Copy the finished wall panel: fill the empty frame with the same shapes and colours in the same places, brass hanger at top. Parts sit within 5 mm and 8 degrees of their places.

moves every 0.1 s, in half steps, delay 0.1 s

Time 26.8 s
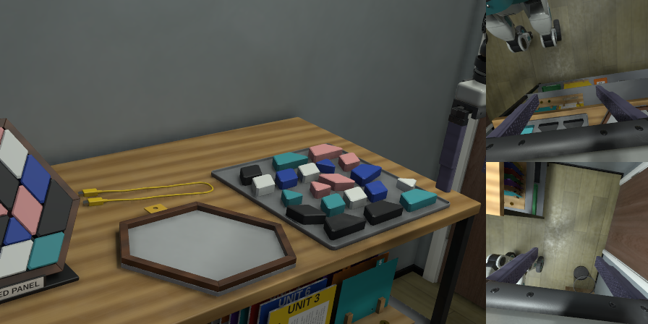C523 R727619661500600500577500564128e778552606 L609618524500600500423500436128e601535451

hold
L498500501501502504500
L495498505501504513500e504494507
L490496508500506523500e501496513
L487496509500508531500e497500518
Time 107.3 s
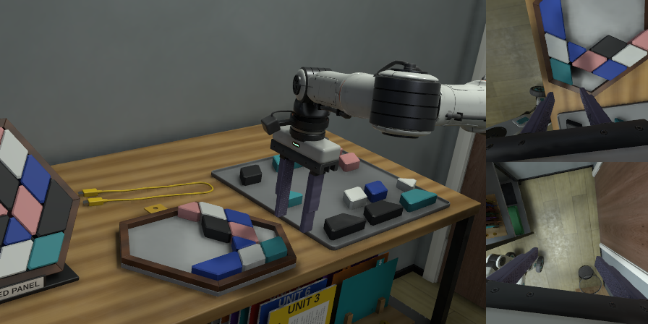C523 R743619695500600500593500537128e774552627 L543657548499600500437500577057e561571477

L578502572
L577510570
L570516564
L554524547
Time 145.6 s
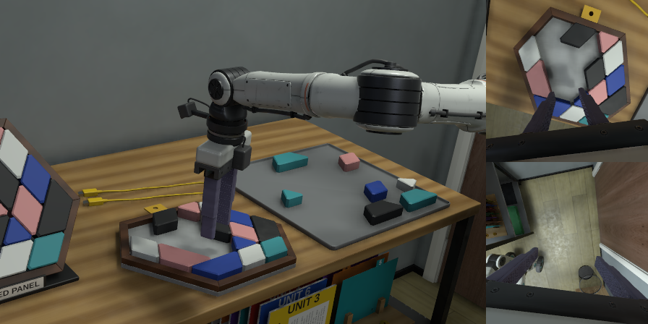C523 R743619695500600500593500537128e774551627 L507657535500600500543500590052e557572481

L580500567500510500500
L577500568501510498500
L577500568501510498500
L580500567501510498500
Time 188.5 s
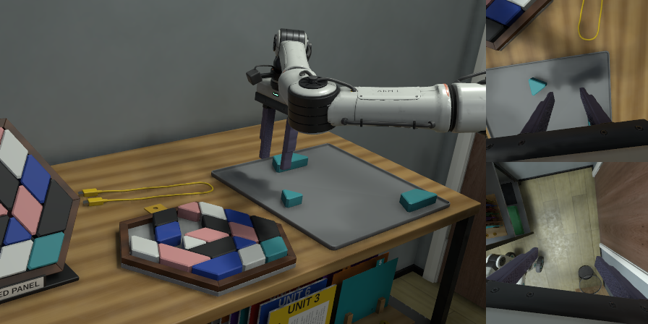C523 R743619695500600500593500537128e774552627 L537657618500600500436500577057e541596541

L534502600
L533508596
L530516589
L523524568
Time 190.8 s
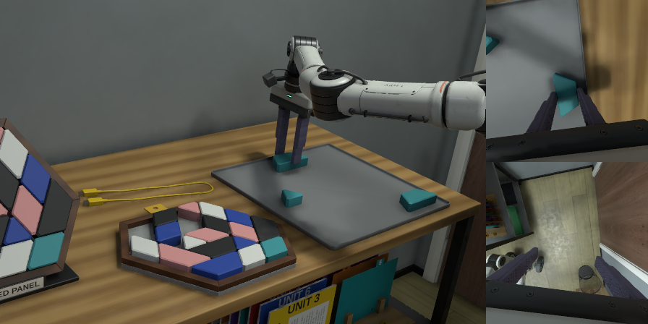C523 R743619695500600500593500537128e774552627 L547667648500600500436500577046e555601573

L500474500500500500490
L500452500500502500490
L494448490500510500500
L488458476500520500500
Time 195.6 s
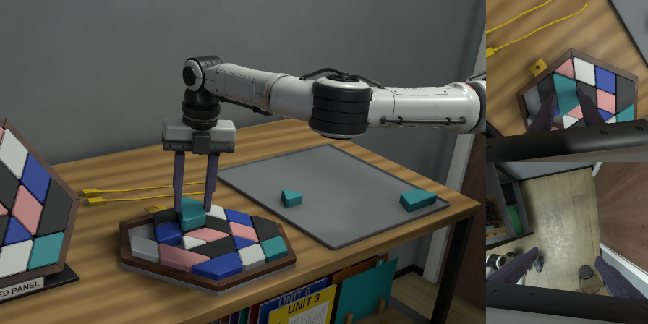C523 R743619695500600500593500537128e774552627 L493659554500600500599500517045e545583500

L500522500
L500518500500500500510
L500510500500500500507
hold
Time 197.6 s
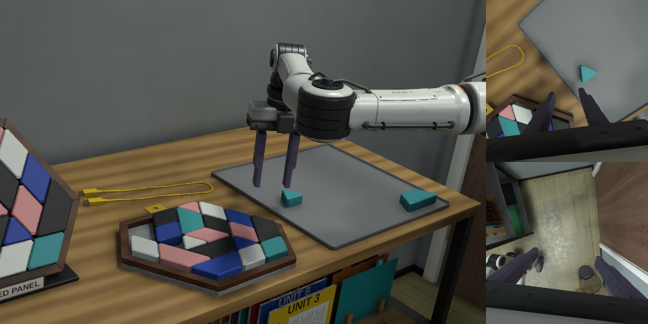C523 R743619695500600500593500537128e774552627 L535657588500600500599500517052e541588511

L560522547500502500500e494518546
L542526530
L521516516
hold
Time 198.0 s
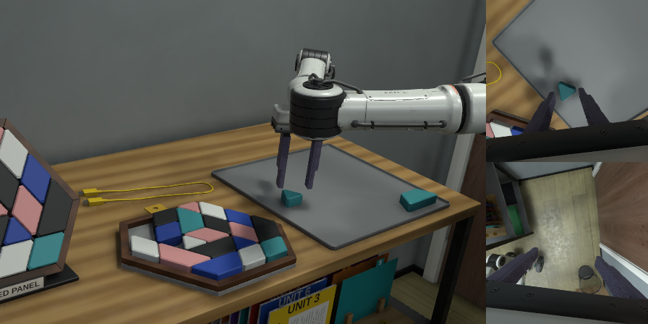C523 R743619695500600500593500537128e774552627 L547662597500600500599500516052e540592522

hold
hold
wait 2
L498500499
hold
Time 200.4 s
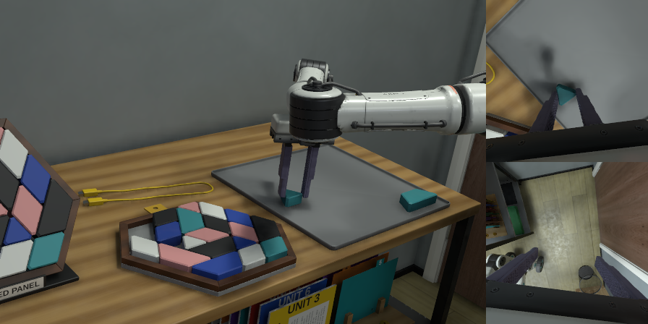C523 R743619695500600500593500537128e774552627 L546666597500600500598500517040e540594522

L489450487500510500500
L475458471500518500500
L457472451501526498500
L442484437500530500500
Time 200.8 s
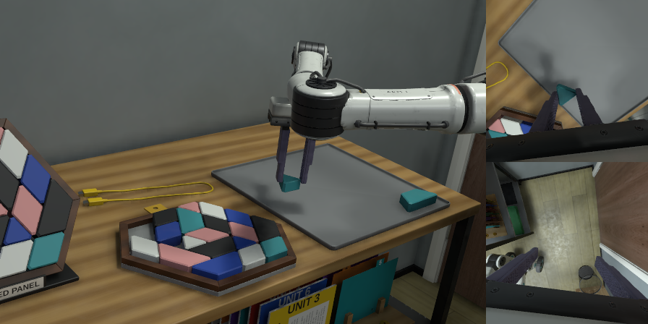C523 R743619695500600500593500537128e774552627 L542656592500600500600500507040e540590519

L436492429500532500500
L433498424498532499500
L432500422498532499500
L430500421500532500500
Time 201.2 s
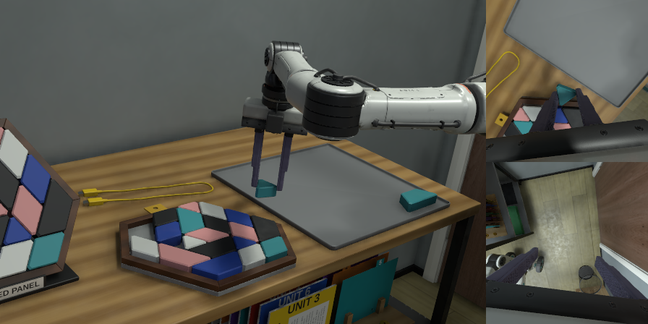C523 R743619695500600500593500537128e774552627 L530655579500600500599500486040e543585505

L430500421499534502500
L432500422499534502500
L431502424500532500500
L431502424500532500500e512494476
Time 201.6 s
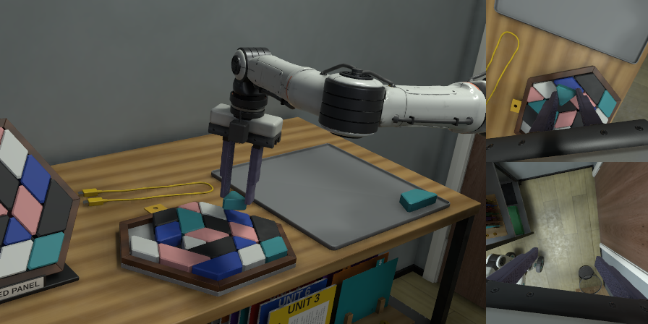C523 R743619695500600500593500537128e774552627 L512655559500600500591500459040e548579494

L431500424499534502500
L432500422499534502500
L433504424500532500500
L437510432500532500500
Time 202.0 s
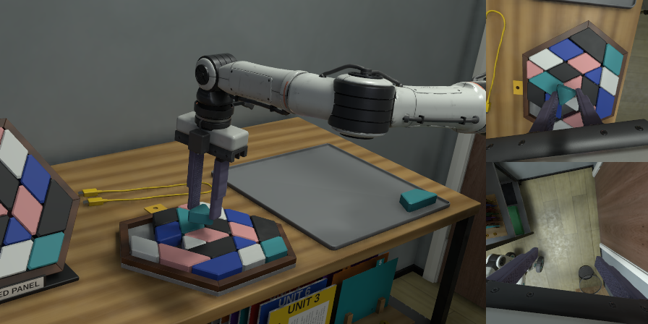C523 R743619695500600500593500537128e774552627 L497655542500600500578500438040e550578490

L454514448499530502500
L468514465498522501500
L484508481498512501500
hold
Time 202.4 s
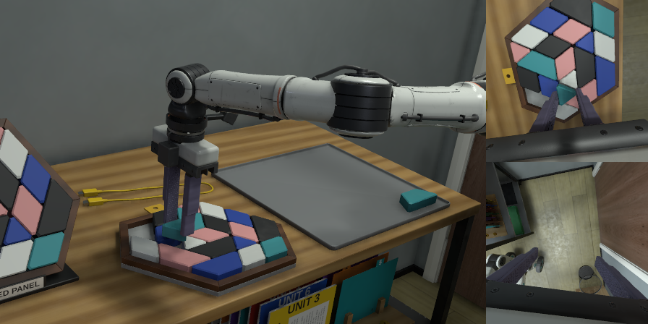C523 R743619695500600500593500537128e774552627 L488658531501600500565500424040e550578491

hold
hold
L500506500
L500514500
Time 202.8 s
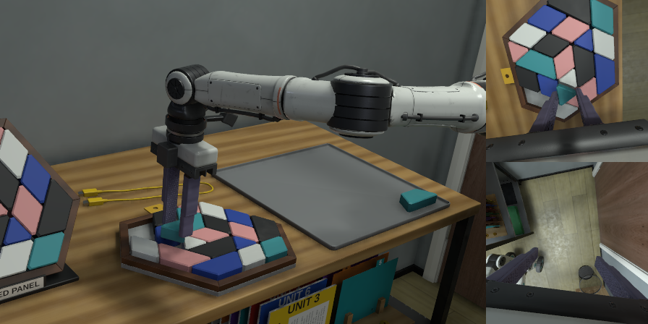C523 R743619695500600500593500537128e774552627 L488658531500600500564500424040e550578491

L502520501
L502524501
L499522502
L500518500502500501510
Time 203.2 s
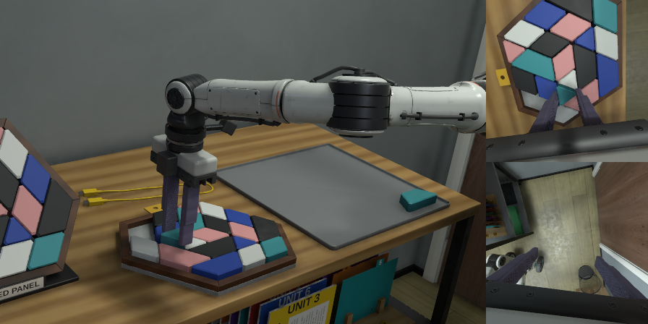C523 R743619695500600500593500537128e774552627 L488662531500600500564500424040e549578491

L500510500502500501507
hold
hold
L500498500
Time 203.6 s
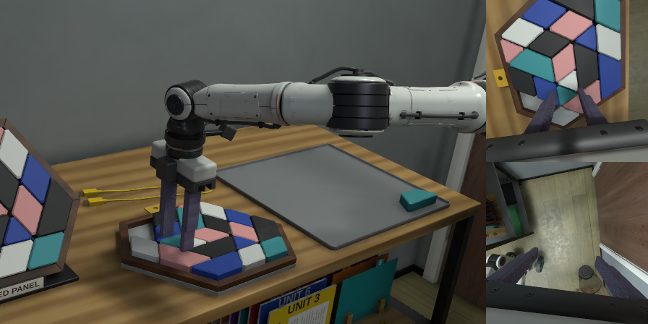C523 R743619695500600500593500537128e774552627 L488664531500600500564500424050e549579492

L500486500
L502474501
L516470510
L531474525500500500511
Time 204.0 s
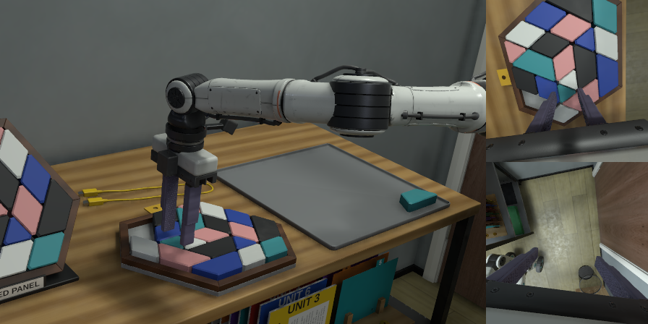C523 R743619695500600500593500537128e774552627 L488661532500600500565500424047e550578491

L552482539e511496482
L571490552e511500482
L584496559
L589498563499500498500
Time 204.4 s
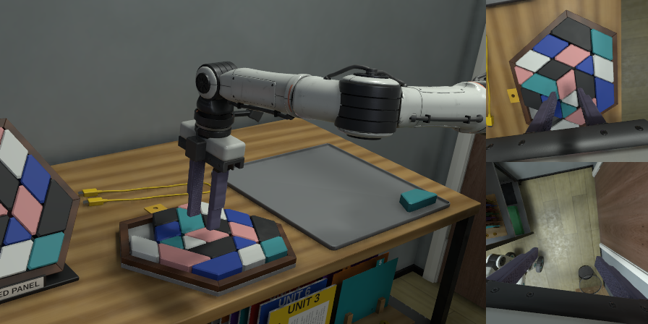C523 R743619695500600500593500537128e774552627 L501657541499600500565501424053e552577487

L589500563
L589500563
L589500561
L589500561
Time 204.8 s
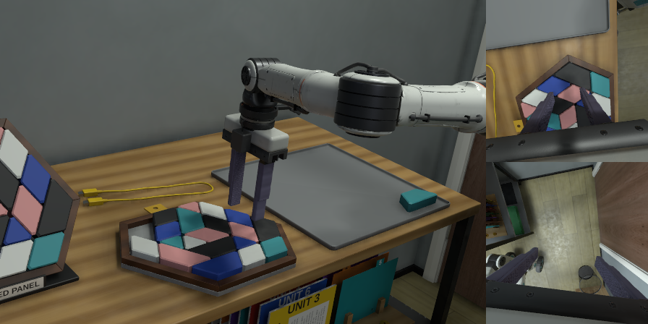C523 R743619695500600500593500537128e774552627 L519657553500600500565500424058e552576488

L590500559
L592500560
L592500560
L590502557
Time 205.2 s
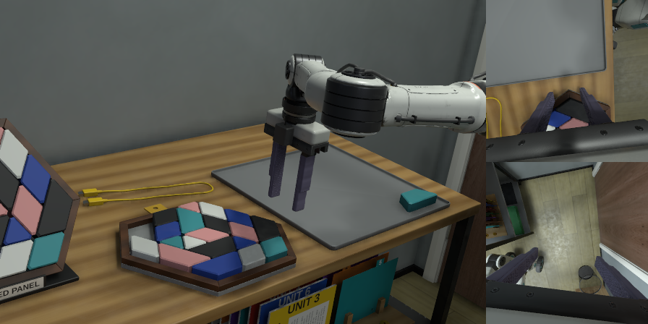C523 R743619695500600500593500537128e774552627 L539657567500600500564500424058e548579493

L590500557
L592500558
L595500556
L593500556e481536588
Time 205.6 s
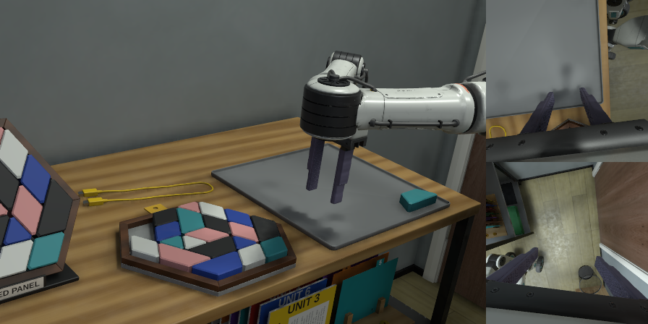C523 R743619695500600500593500537128e774552627 L559657580500600500564500424058e543586507

L593500556500500500500e487536602
L593500556e496534611
L596500552
L596500552
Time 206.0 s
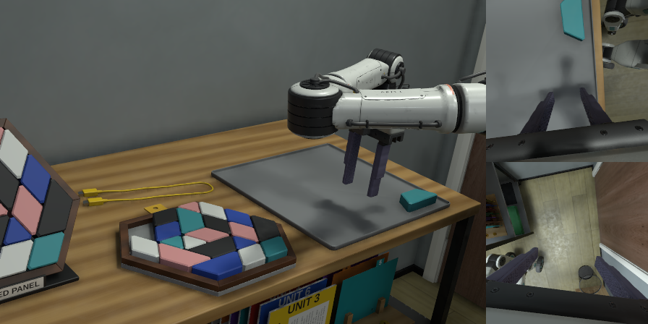C523 R743619695500600500593500537128e774552627 L580657592500600500564500424058e540594529

L594500552
L594502552
L592508549
L585516545502502501500
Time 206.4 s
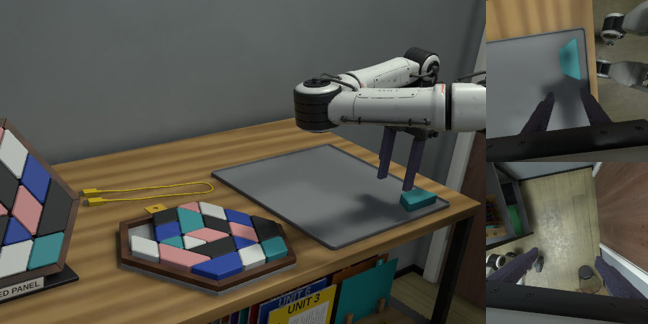C523 R743619695500600500593500537128e774552627 L604657605500600500565500424058e546601555

L565522534
L544526522
L522518510501500498500
L508506502
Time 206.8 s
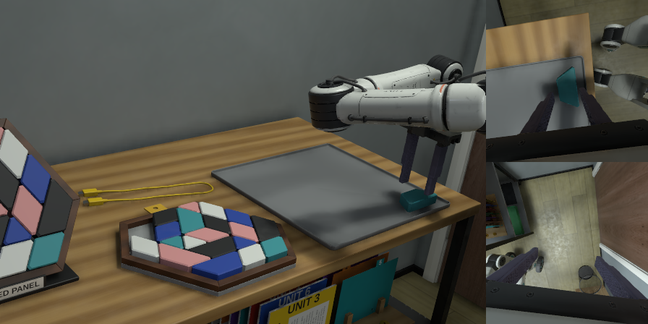C523 R743619695500600500593500537128e774552627 L616661611499600500564501423058e555606571

hold
hold
L501512502
L501524502
L502522501
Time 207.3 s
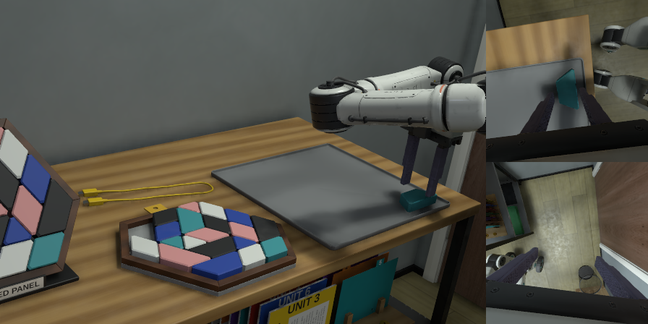C523 R743619695500600500593500537128e774552627 L617662612500600500564500423058e555607571

L500516500
L500508500
hold
L500500500500500500460
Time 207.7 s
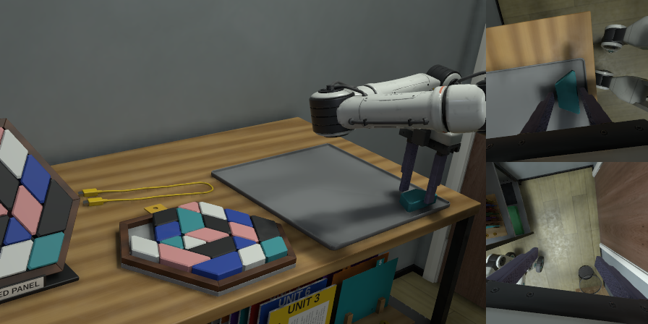C523 R743619695500600500593500537128e774552627 L618667612500600500564500423058e556608570

L500500500500500500460
L500500500500500500460
hold
hold
L500500500500500500490
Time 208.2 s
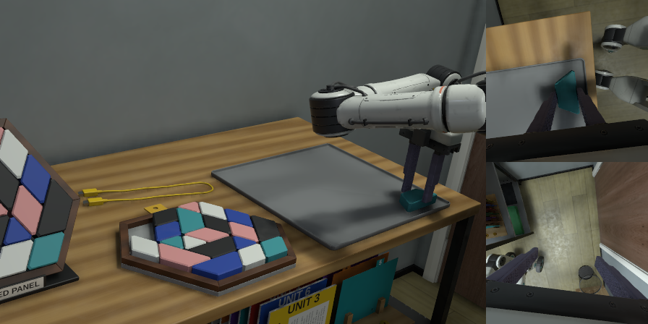C523 R743619695500600500593500537128e774552627 L618667612500600500564500423046e556608570

L500496500500500500490
L500474500500500500490
L498452499
L484450492500494500500
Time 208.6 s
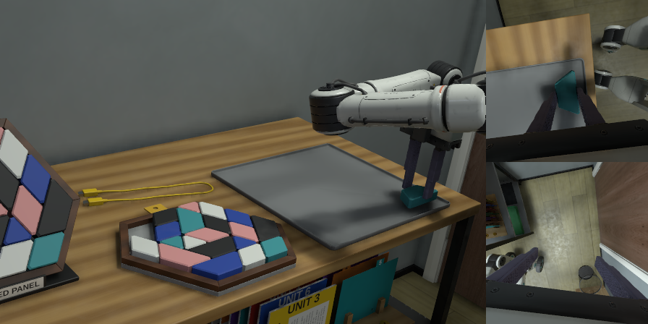C523 R743619695500600500593500537128e774552627 L618663612500600500564500423045e556607571

L465458484500490500500
L439472473500486500500
L421484462500482500500
L410492456498480499500
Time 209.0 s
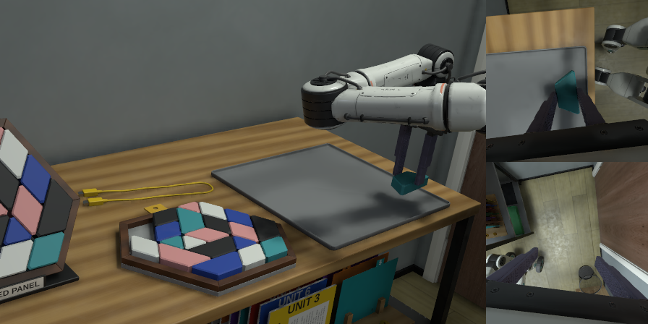C523 R743619695500600500593500537128e774552627 L608655607500600501571500429045e550603565

L404498456498480499500
L404502456500482500500
L404500456499482502500
L403500453499482502500
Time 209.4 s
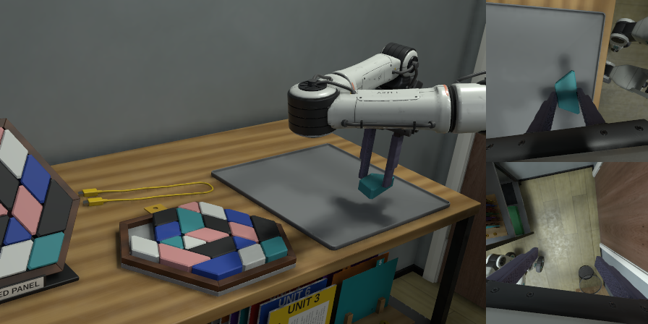C523 R743619695500600500593500537128e774552627 L589655599501600501579500439045e541598541

L403500453500480500500
L405500454500480500500
L404500456499482502500
L404500456498482501500
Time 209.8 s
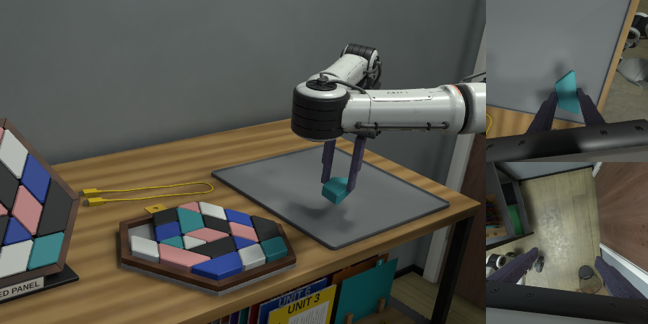C523 R743619695500600500593500537128e774552627 L565655587501600501588500453045e540591518

L402500455500480500500
L404500456500480500500
L404500456499482502500
L404500456499482502500
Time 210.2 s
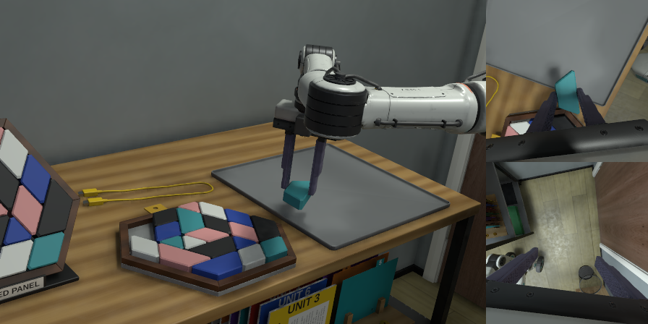C523 R743619695500600500593500537128e774552627 L543655577501600500594499466045e544584503

L403500453499480502500
L403500453499480502500e508496479
L404500456499482502500
L404500458499482502500
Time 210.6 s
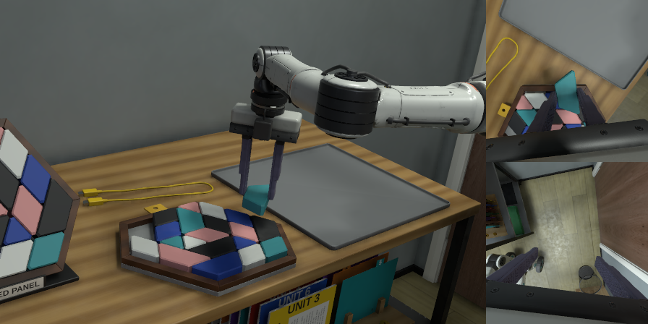C523 R743619695500600500593500537128e774552627 L522655567501600500598499480045e546581497

L404500456499482502500
L404500456499482502500
L404500456499480502500
L404500456499480502500
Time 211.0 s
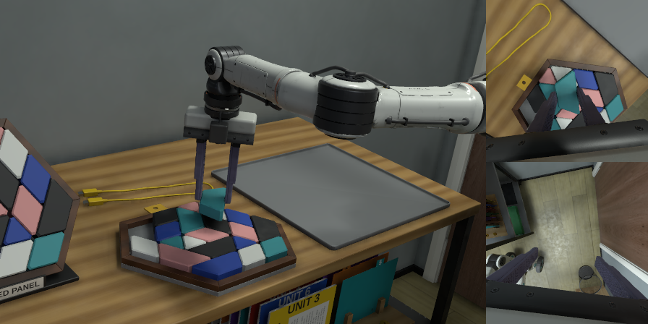C523 R743619695500600500593500537128e774552627 L503655558501600500600499493045e546581497

L404500456499482502500
L406504458499482502500
L413510462499482502500
L433514472499484502500
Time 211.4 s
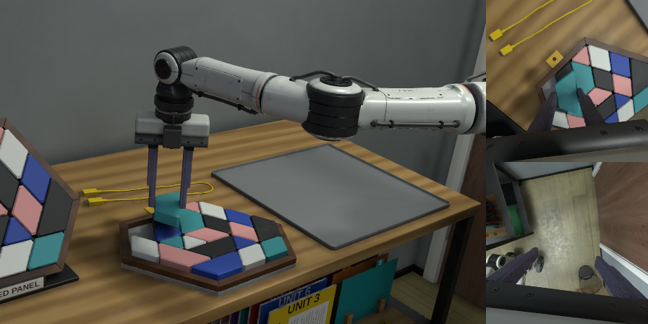C523 R743619695500600500593500537128e774552627 L479655547501600501600499509045e543585505

L455514482499488502500
L477508492498492501500
hold
L499500502499500502500
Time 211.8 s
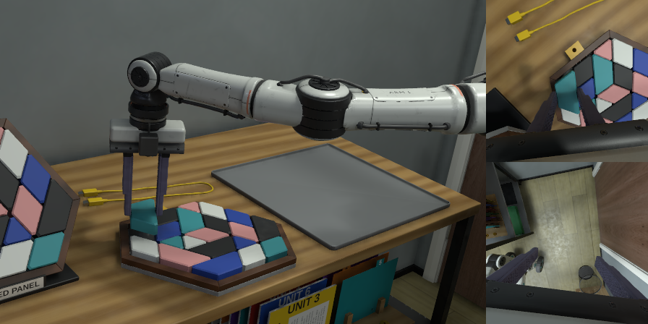C523 R743619695500600500593500537128e774552627 L471658543501600500598499517045e541589516

hold
L500500500
hold
L500506500
L501512498
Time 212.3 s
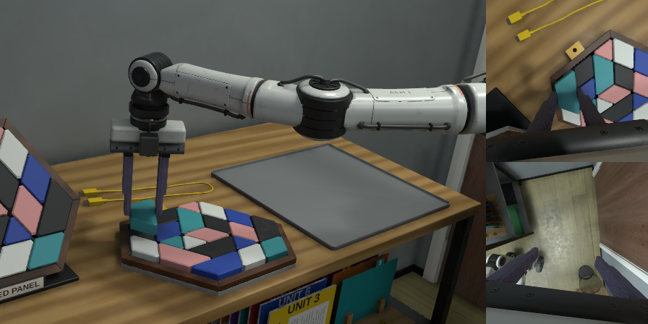C523 R743619695500600500593500537128e774552627 L471658543500600500599500517045e541589515

L501520498
L500526500
L500524500
L500516500500500500510
